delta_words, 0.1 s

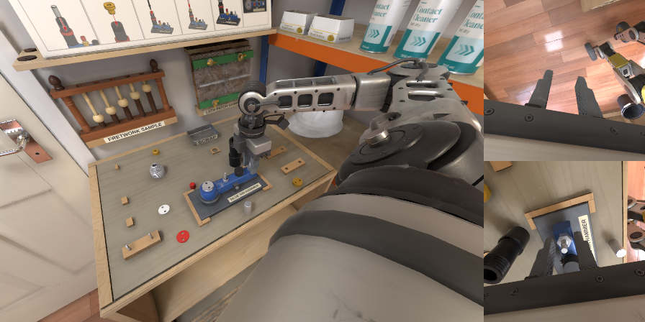R 24 399 393, 0 100 -1, 49 -1 -87, 29. L -407 239 -138, 0 100 0, 100 0 6, 35. Base. Head -49 44. Camera 478, 0 69 72, 100 0 0

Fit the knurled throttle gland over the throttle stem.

R up 1 tipaway 0 open 5 L right 0 B500500500
